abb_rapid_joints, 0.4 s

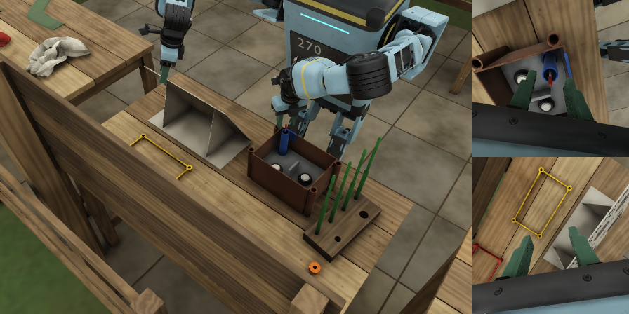R joints 124 56 -105 105 -96 91 -87, 495 -351 394, 21 -23 -95, -71 -70 1, 53. L joints 119 4 -121 122 89 -53 -8, 269 -4 216, -2 -5 -100, -85 52 0, 41. Torso joints 496. Base. Camera 1146 498 1195, -50 -42 -76, -64 77 0
T_ROB_R: MoveAbsJ [123.9,55.7,-104.6,105.0,-96.0,91.4,-87.1], vmax, fine, tool0;
T_ROB_R: g_MoveTo 52.6;
T_ROB_L: MoveAbsJ [118.7,4.5,-121.2,122.0,88.6,-53.5,-8.2], vmax, fine, tool0;
T_ROB_L: g_MoveTo 40.9;
Set_torso [495.6];
Set_base [0.0,0.0,0.0];

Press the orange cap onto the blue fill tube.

T_ROB_R: MoveAbsJ [123.9,55.7,-104.6,105.0,-96.0,91.5,-87.1], vmax, fine, tool0;
T_ROB_L: MoveAbsJ [122.5,15.0,-121.4,120.1,94.6,-54.4,-11.7], vmax, fine, tool0;
T_ROB_L: g_MoveTo 54.3;
Set_base [-0.1,-0.2,0.0];
